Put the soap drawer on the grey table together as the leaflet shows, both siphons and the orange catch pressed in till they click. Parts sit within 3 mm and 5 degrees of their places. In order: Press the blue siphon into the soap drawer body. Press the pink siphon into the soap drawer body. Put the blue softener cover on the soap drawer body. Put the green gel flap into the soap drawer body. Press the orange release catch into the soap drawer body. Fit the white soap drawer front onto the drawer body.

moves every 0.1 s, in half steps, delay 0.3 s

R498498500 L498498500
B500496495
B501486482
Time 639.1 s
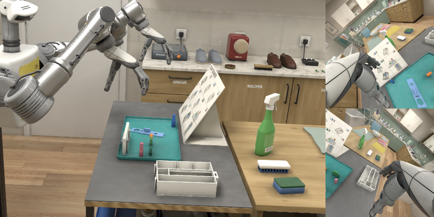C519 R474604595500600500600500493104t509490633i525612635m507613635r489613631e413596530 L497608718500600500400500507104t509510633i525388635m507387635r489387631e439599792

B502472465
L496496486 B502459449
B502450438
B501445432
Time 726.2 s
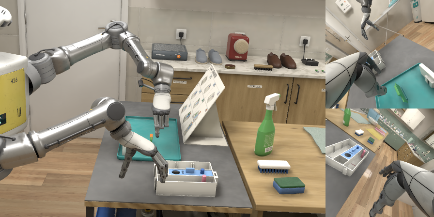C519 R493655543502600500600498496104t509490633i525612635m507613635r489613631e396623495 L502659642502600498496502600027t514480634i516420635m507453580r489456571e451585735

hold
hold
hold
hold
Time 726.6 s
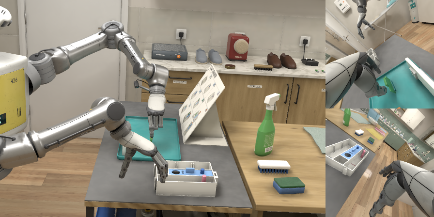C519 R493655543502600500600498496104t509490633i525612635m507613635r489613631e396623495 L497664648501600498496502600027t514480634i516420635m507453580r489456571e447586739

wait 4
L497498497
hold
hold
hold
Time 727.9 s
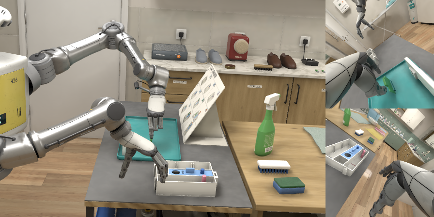C519 R493655543502600500600498496104t509490633i525612635m507613635r489613631e396623495 L497665648500600498498502600024t514477634i516421635m507453580r489456571e447586739

L496512499t501496500i500505500
L496506499t501496500i500505500
Lt500499500i499500500
Lt501493498i501507498m500500499r500500499
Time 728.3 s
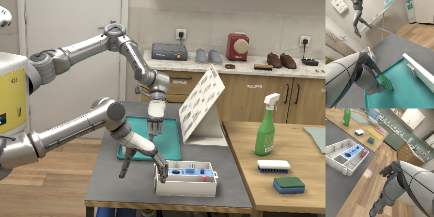C519 R493655543502600500600498496104t509490633i525612635m507613635r489613631e396623495 L498670648500600498500502600015t515471634i517427635m507453580r489456571e449588738

Lt501486496i502514496m500500497r500500497
L498496500t502480494i503520494m500500496
L498484500t502481494r500500497
L499468498t502481494i503519494m500500497r500500497
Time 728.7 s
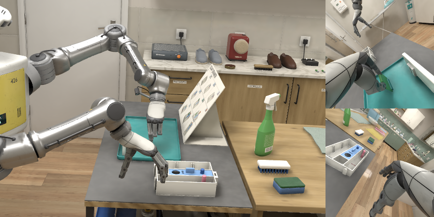C519 R493655543502600500600498496104t509490633i525612635m507613635r489613631e396623495 L497671648500600498500502600012t515469634i516429635m507453579r489456571e449589738

L501440494t502480494m500500497r500500497e497480495
L508420485t501481494m500500497r500500497e501474488
L525416465t501481494m500500497r500499497
L542430446t501481494m500500497r500499497
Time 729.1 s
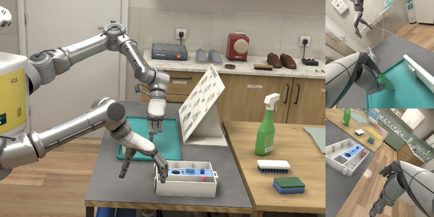C519 R493655543502600500600498496104t509490633i525612635m507613635r489613631e396623495 L498667648500600498500502600011t515468634i517430635m507453575r489456567e449588738

L556454429502498500500t501481494m500500497r500499497
L564474421t501481494m500500497
L567490418500498500500t501481494m500499497r500499498e559502409
L567496418t501481494
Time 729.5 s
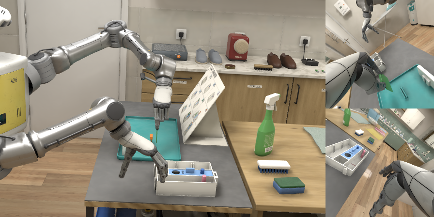C519 R492655543502600500600498496104t509490633i525612635m507613635r489613631e396623495 L504651640500600498500502600011t515468634i517430635m507453571r489455563e451584733

L565498419t501481494r500498499
L565500419t501481494
L565504419499498496500t501481494e544524395
L564510423t501481494e539526392
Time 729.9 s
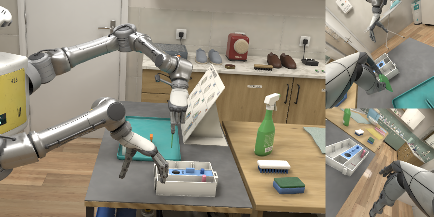C519 R493655543502600500600498496104t509490633i525612635m507613635r489613631e396623495 L519649623499600499499501600011t516468634i517430635m507452568r489454560e463584716

L552518437500498498500t501481494
L538526454500498498500t501481494
L520526476t501481494
L506522491t501481494
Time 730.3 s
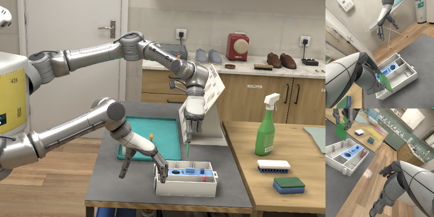C519 R493655543502600500600498496104t509490633i525612635m507613635r489613631e396623495 L533651607499600498498502600011t516468634i517430635m507452568r489453560e472588696

Lt501481494
L498504501t501481494
Lt501481494
Lt501481494
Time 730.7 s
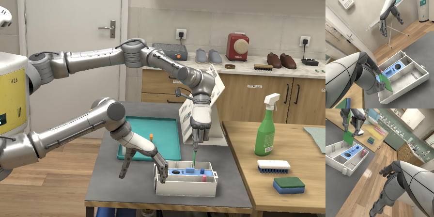C519 R493655543502600500600498496104t509490633i525612635m507613635r489613631e396623495 L537656602499600499497501600011t516468634i517430635m507452568r489453560e475593686

Lt501481494
Lt501481494
Lt501481494
Lt501481494
Lt501481494
Lt501481494
Lt501481494
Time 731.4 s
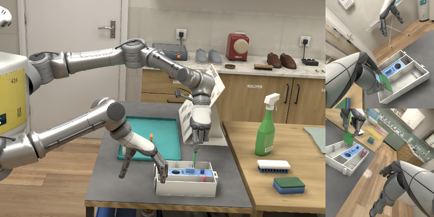C519 R493655543502600500600498496104t509490633i525612635m507613635r489613631e396623495 L537656602500600499497501600011t516468634i517430635m507452568r489453560e475594687

Lt501481494
L496496501t501481494
Lt501481494
Lt501481494
Lt501481494
L498500501498498500500t501481494
L497504503498494500500t501481494
L497506503498492500500t501481494
L496506501t501481494
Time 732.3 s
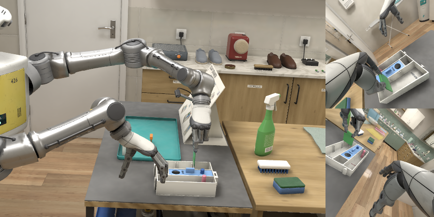C519 R493655543502600500600498496104t509490633i525612635m507613635r489613631e396623495 L537656602500600498497502600011t516468634i517430635m507452568r489453560e475593687

L496506501t501481494
L498506501t501481494
L498506501t501481494
L498504500t501481494
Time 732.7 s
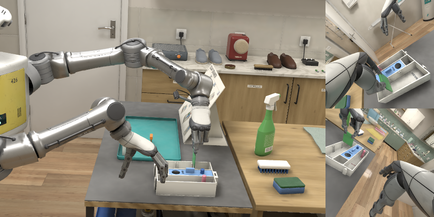C519 R493655543502600500600498496104t509490633i525612635m507613635r489613631e396623495 L537658603500600497493503600011t516468634i517430635m507452568r489453560e475593689

L496504499t502481494
L496502499t502481494
L496502501t502481494
L498500501t502481494
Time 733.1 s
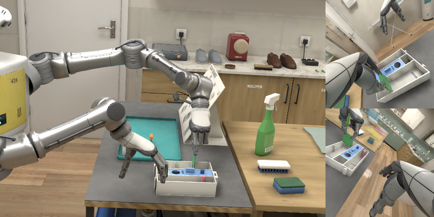C519 R493655543502600500600498496104t509490633i525612635m507613635r489613631e396623495 L537659603500600497493503600011t516468634i517430635m507452568r489453560e475594689

Lt502481494
Lt502481494
Lt502481494
L498502500t502481494
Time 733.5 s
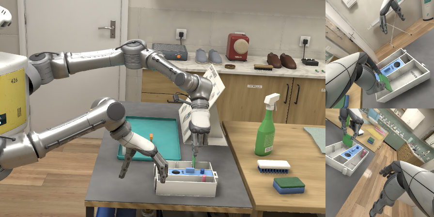C519 R493655543502600500600498496104t509490633i525612635m507613635r489613631e396623495 L537660603500600497493503600011t516468634i517430635m507452568r489453560e475595689

L498510500t502481494
L498520500t502481494
L496530501500500502500t502481494e505520487
L496536501t502481494e506522485
L498534500t502481494
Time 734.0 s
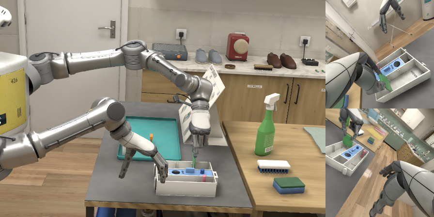C519 R493655543502600500600498496104t509490633i525612635m507613635r489613631e396623495 L537662603500600497493503600011t516468634i517430635m507452568r489453560e475596689

L498526500498500500500t502481494
L498516501t502481494
Lt502481494
L496500501t502481494
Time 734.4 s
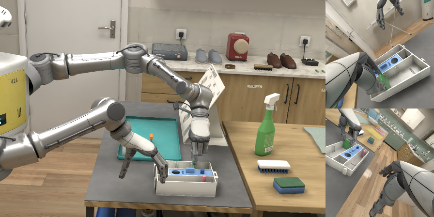C519 R493655543502600500600498496104t509490633i525612635m507613635r489613631e396623495 L537669603499600497493503600011t516468634i517430635m507452568r489453560e476599688

Lt502481494
Lt502481494
Lt502481494
Lt501490497i501510497
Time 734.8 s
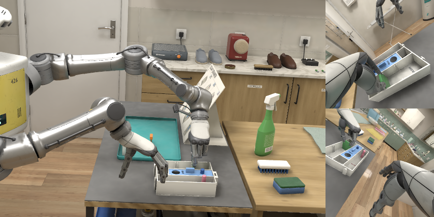C519 R493655543502600500600498496104t509490633i525612635m507613635r489613631e396623495 L537671603499600496493504600011t516468634i517430635m507452568r489453560e476601688

Lt500501500i500501500
Li500499500
hold
Lt500501500i500499500
hold
Lt499503500i500497500
hold
Li500498500m500501502r500501502
Lt500502500m500501506r500502505
Lm500500506r500501506
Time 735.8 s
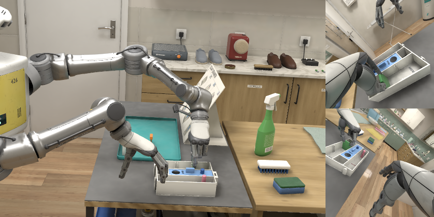C519 R493655543502600500600498496104t509490633i525612635m507613635r489613631e396623495 L537671603499600496493504600016t515471634i517427636m507452568r489453560e476601688

Lm499500507r500501506
Lm499500506r500501505
Lm500500502r500502504
Li499500500m500500502r500501503
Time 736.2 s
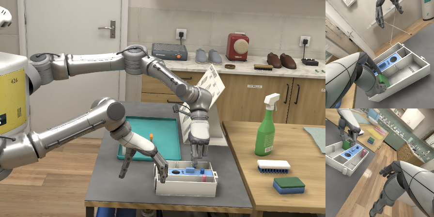C519 R493655543502600500600498496104t509490633i525612635m507613635r489613631e396623495 L537671603499600496493504600019t515474634i517425636m507453573r489455565e476601688

L498490500t499504500i499497500m500500502
L498476500t499507500i500493500r500500501
L489458512500502498500t499507500i500493500m500500502
L475442535501502496500
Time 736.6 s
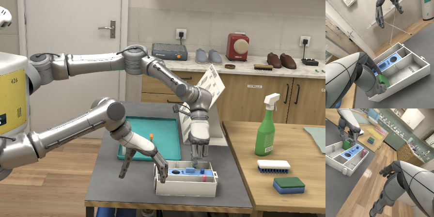C519 R493655543502600500600498496104t509490633i525612635m507613635r489613631e396623495 L537671603499600496493504600019t515474634i517424636m507453577r489456570e476601688

L461444560502502492500e477454569
L447460582502502492500e466454589
L440480595502502492500e459468599
L439492598501502494500e453476600
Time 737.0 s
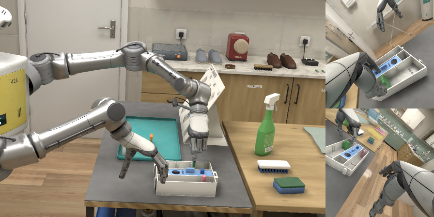C519 R493656543502600500600498496104t509490633i525612635m507613635r489613631e396623495 L535664606501600497494503600030t513481634i516417636m507453580r489456571e474596693

L439496598501502494500
L440498596501502494500
L439500598501502494500
L437500598501504494500
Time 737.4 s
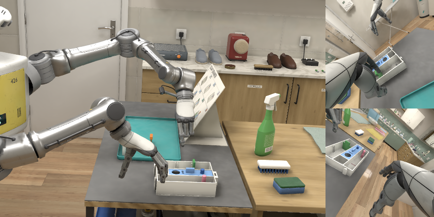C519 R492655543502600500600498496104t509490633i525612635m507613635r489613631e396623495 L524658624507600497495503600030t513481634i516417636m507453580r489456571e465587714

L437500598501504494500
L440504596502502492500
L440514593501502494500
L443524589501502494500
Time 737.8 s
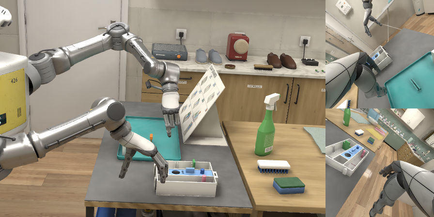C519 R493655543502600500600498496104t509490633i525612635m507613635r489613631e396623495 L512658644513599498497503600030t513481634i516417636m507453580r489456571e452586734

L454534571501502494500
L470544548
L484540525502502499500
L492528508
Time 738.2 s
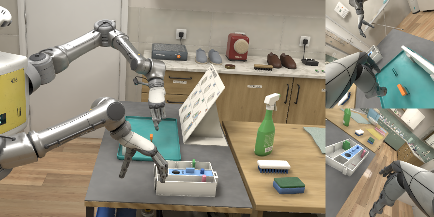C519 R492655543502600500600498496104t509490633i525612635m507613635r489613631e396623495 L501661663518598498499502600031t513481634i516417636m507453580r489456571e435586749

L496512501500500498500
hold
hold
hold
